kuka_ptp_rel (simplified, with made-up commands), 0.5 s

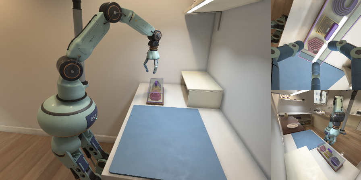R joints -43 33 81 -3 63 45, 407 381 220, -4 0 -100, 100 -1 -4, 52, tips 0 -34 147, 29 17 146, -29 17 146. Torso joints 300. Base. Camera 476 -740 525, -16 91 -38, 99 17 -2

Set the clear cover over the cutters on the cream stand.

END
